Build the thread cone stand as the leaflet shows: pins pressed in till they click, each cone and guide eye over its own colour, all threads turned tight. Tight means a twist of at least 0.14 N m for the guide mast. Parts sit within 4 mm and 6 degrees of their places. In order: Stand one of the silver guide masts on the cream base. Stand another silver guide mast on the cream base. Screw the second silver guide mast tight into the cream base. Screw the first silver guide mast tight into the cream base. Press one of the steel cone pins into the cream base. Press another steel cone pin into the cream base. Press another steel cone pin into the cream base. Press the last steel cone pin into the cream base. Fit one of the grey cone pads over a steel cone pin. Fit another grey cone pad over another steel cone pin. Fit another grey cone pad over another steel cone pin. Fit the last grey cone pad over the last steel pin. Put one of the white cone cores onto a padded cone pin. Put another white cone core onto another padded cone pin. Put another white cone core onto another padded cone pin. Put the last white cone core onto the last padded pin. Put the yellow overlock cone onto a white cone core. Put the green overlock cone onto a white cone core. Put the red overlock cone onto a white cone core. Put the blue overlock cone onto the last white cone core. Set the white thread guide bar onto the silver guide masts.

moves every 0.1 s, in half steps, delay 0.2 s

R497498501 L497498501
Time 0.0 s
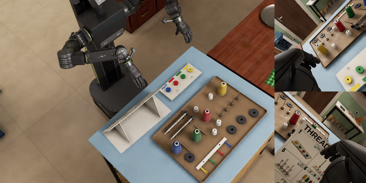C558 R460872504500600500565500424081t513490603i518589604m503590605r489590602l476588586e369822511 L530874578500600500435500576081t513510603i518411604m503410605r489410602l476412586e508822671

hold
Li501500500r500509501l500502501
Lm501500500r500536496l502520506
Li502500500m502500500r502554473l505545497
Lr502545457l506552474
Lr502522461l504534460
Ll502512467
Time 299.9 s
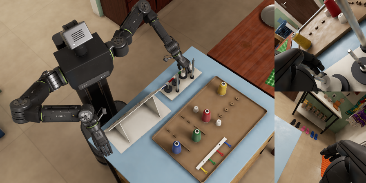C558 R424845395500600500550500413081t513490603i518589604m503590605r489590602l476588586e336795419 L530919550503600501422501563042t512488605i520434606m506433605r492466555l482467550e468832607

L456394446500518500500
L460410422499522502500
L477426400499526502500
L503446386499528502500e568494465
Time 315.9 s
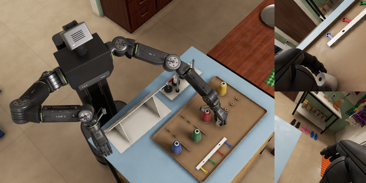C558 R424845395500600500550500413081t513490603i518589604m503590605r489590602l476588586e335795419 L577936460500600500430501572025t513481605i520444605m506444606r492466555l482467550e509859520

Lt500488498m500501499l501500498
Lt501489498m500503499r500500497
L497482503i499507499l501500498
L495456502500502500500r500500498l501500498
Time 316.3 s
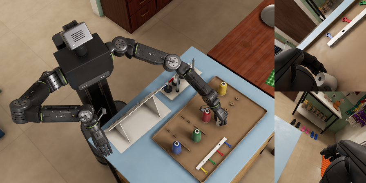C558 R423845395500600500550500413081t513490603i518589604m503590605r489590602l476588586e335795419 L577936461500600500430501572023t512479605i520444606m506443605r492466553l482467548e509859520

L488420509500508500500t502489498i499507498m499505498r500500498
L478394520500512500500r500500498l500500498e531418573
L462380533500516500500t502488497i499508498r500500498l500500498
L444384550500520500500t502486497r500500498
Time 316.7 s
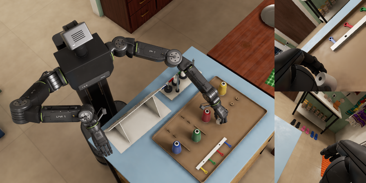C558 R424845395500600500550500413081t513490603i518589604m503590605r489590602l476588586e335795419 L576928461501600500432501573022t512479605i520444606m505444605r492466551l483467547e511854524

L426398562499522502500t501486496r500500498l500499498
L413416575501522503500m500505498r500499498
L406430583501524503500i498509497
L401440585501524503500
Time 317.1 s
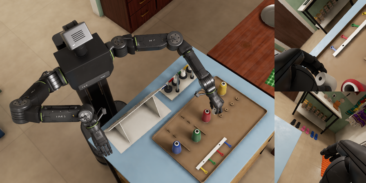C558 R423845395500600500550500413081t513490603i518589604m503590605r489590602l476588586e335795419 L565907471501600500442501581022t513478605i521444606m505444605r492466549l482466544e513838550

L400446587499526502500
L398450588499526502500
L399450589501526503500i499508498r500499499l500499499
L399448589501526503500
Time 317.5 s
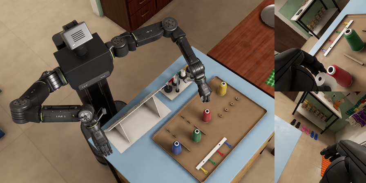C558 R424845395500600500550500413081t513490603i518589604m503590605r489590602l476588586e335795419 L548898486502600499454501589022t512479605i520445606m505444605r492465548l482466544e506836572

L399448589501526503500e425500596
L399450589501526503500e417506593
L398452588501526503500e411506587
L400452587501526503500e405508580
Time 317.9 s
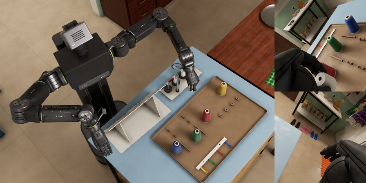C558 R424845395500600500550500413081t513490603i518589604m503590605r489590602l476588586e335795419 L531889501502600499468501595022t512479604i521444606m505444605r492465547l482465543e493835590

L399462589499526502500
L399480589499524502500
L407516581501522503500
L425556564501520503500e419514534
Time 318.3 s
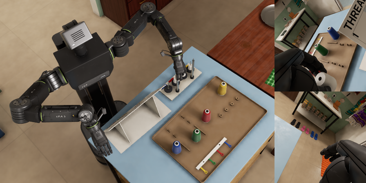C558 R424845395500600500550500413081t513490603i518589604m503590605r489590602l476588586e336795419 L514883516502600499482502598022t512478604i521444606m505444605r492465547l482465543e474837604

L450578544501518503500e451520518
L472578524501514503500
L488558510
L494532504500504500500
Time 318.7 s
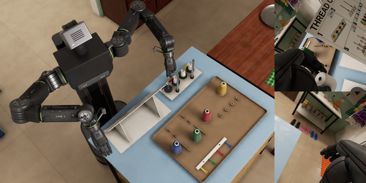C558 R423845395500600500550500413081t513490603i518589604m503590605r489590602l476588586e336795419 L504894525501600499493501600022t512478604i521444606m505444605r492465547l482465543e463839609

hold
hold
hold
hold
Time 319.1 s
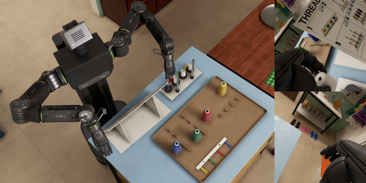C558 R424845395500600500550500413081t513490603i518589604m503590605r489590602l476588586e336795419 L504898525501600499494501600022t512478604i521444606m505444605r492465547l482465543e463840609

L501518503499500504500
L501538504497500508500
L502550507495500509500
L500548506495500507500
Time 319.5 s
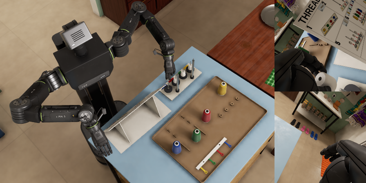C558 R423845395500600500550500413081t513490603i518589604m503590605r489590602l476588586e336795419 L504901525499600498494502600022t512478604i521444606m505444605r492465547l482465543e464840608

L499534504
L497520501
L497512501500500500500i498509497r499499500
L497512501
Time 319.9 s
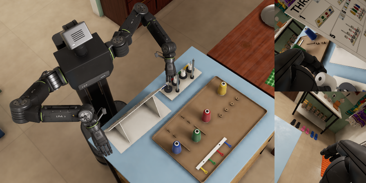C558 R424845395500600500550500413081t513490603i518589604m503590605r489590602l476588586e336795419 L504908526495600496494504600022t512478604i521444606m505444605r492465547l482465543e465842608

L497514501e501512498
L497514501e501512498
Le501508498
hold
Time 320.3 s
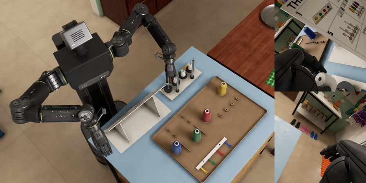C558 R423845395500600500550500413081t513490603i518589604m503590605r489590602l476588586e336795419 L504910526495600496494504600022t512479604i520445605m505444605r491464547l482465543e466843607

hold
hold
L497522501
L497546501
L497564501
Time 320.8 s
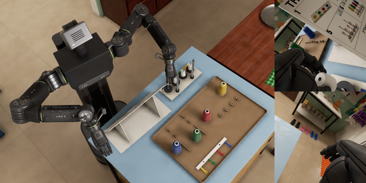C558 R423845395500600500550500413081t513490603i518589604m503590605r489590602l476588586e336795419 L504911526495600496494504600022t512479604i520445605m505444605r491464547l482465543e466844607

L497570501
L497560501
L497544501e510522491
L497524501e504514495
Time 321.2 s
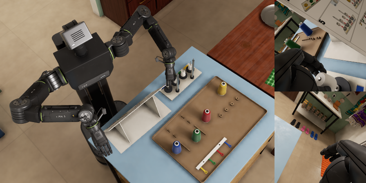C558 R424845395500600500550500413081t513490603i518589604m503590605r489590602l476588586e336795419 L504922526495600496494504600022t512479604i520445605m505444605r491464547l482465543e470847605

hold
hold
hold
hold
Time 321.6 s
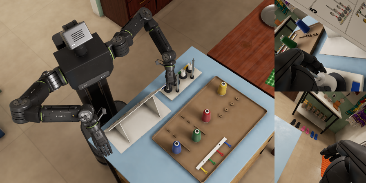C558 R423845395500600500550500413081t513490603i518589604m503590605r489590602l476588586e336795419 L504927526495600496494504600022t512479604i520445605m505444605r491464547l482465543e470849605

hold
Lt501493499i499505499m500502500
Lt500501500i500501500m500501500
Li500499500m500499500
Lt500501500i500498500m500498500
Lt500502500i500498500m500497500
Lt500503500i500497500m500497500
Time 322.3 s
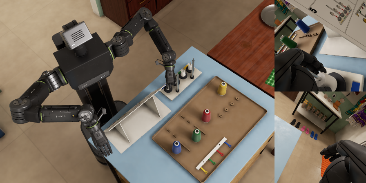C558 R423845395500600500550500413081t513490603i518589604m503590605r489590602l476588586e336795419 L504927526495600496494504600025t512480605i520443606m505443605r491464547l482465543e470849605

Lt500508500i500491500m500492500r500502502l500500502
Lt500512500i500487500m500487500r500501502l500501503
Lt500512500i500487500m500487500r500502505l500502505
Lr500500504
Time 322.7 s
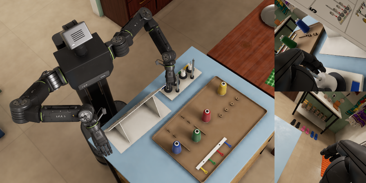C558 R423845395500600500550500413081t513490603i518589604m503590605r489590602l476588586e336795419 L504927526495600496494503600036t512485605i520437606m505437605r491465548l482465544e470849605

Lr500500503l500500503
Lm501499500r500500502l501500501
Lr500500502l501500501
Ll501500501
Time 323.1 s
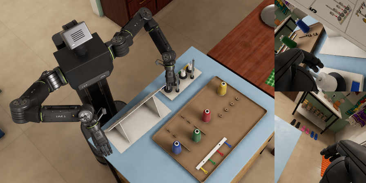C558 R423845395500600500550500413081t513490603i518589604m503590605r489590602l476588586e336795419 L504927526495600496494503600057t512495605i520426606m505426605r491466553l482467548e470849605

Ll500500501
Lr500500501l500500501
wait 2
R497494501 L497494501r500501501
R497482501e500482500 L497482501e500484500
R497464501e500464500 L497464501e500466500
R496446501e500450500 L497446501e500450500
R496436501e499444502 L497436501e499444502
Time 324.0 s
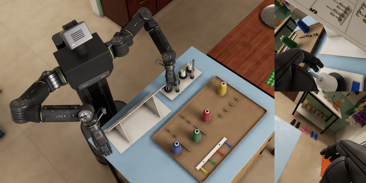C558 R424844395500600500550500413081t513490603i518589604m503590605r489590602l476588586e336792419 L504925526495600496494503600057t512496605i520426606m506426605r491466556l482467550e470846605

R496438501e499446502 L497438501e499444502
R497444501e500448500 L498444499e500448500
R497450501e501448498 L498448499e501450498
R497458501e501450498 L498456499e503452497
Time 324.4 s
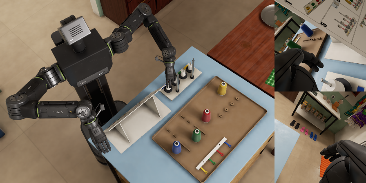C558 R423833395500600500549500413081t513490603i518589604m503590605r489590602l476588586e335783419 L504915526495600496494504600057t512496605i520426606m506426605r491466556l482467550e469837605

R497472501e501464498 L497472501e503466497
hold
hold
hold
